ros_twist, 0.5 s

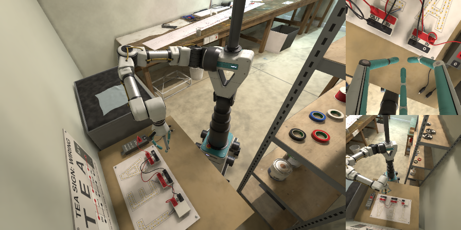R 522 -164 100, 5 1 -100, -55 -84 -4, 25, tips 0 -20 200, 16 9 200, -16 9 199. Base. Camera 860 178 835, -56 -42 -72, -50 86 -11

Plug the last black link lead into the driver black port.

twist: {linear: {x: -0.235, y: -0.130, z: -0.057}, angular: {x: 0.00, y: 0.03, z: -0.18}}
gripper: {position: 0.026}
thumb: {thumb_x: 0.000, thumb_y: 0.000, thumb_z: 0.000}
index: {index_x: 0.000, index_y: 0.000, index_z: 0.000}
middle: {middle_x: 0.000, middle_y: 0.000, middle_z: 0.000}
cmd_vel: {linear: {x: 0.000, y: 0.000}, angular: {z: 0.000}}
